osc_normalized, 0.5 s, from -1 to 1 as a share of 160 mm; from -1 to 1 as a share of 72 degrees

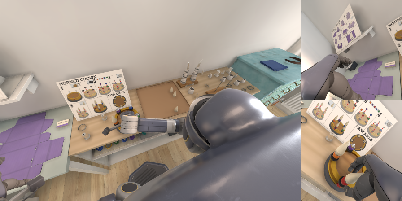R 401 -93 109, 0 0 -100, 98 -22 0, 38, tips 15 20 124, 24 74 125, 6 73 125, -10 41 64, -22 39 57. L 400 329 263, 54 17 -83, -79 -24 -56, 96, tips 15 12 123, 21 -106 124, 4 -106 125, -13 -107 122, -28 -104 102. Base. Head -37 52. Camera 93 -45 696, 50 -37 -78, -60 -80 0

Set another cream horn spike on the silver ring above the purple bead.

[0.003, 0.000, 0.002, 0.002, -0.004, 0.553, 0.20, 0.000, 0.000, 0.000, 0.000, 0.000, 0.000, 0.006, 0.006, 0.000, 0.000, -0.005, 0.010, 0.001, 0.000, 0.007, -0.001, -0.002, 0.001, 0.000, 0.000, 0.000, -1.00, 0.000, 0.000, 0.000, 0.000, 0.000, 0.000, 0.000, 0.000, 0.000, 0.000, 0.000, 0.000, 0.000, 0.000, 0.000, 0.000, 0.000, 0.000, 0.000, 0.000]
